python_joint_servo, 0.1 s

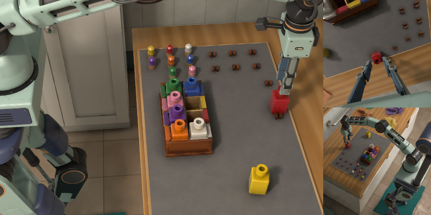R joints 9 63 23 48 -21 71 14, 706 2 121, 1 0 -100, 8 100 0, 40. Torso joints 416. Base. Camera 333 -857 1037, 5 65 -76, 100 -8 0
arm.servo_j([0.154, 1.108, 0.395, 0.845, -0.375, 1.237, 0.238])
arm.gripper.move(0.040)
torso.move(0.416)
base.move(0.000, 0.000, 0.000)

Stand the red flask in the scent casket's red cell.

arm.servo_j([0.153, 1.120, 0.393, 0.839, -0.375, 1.230, 0.237])
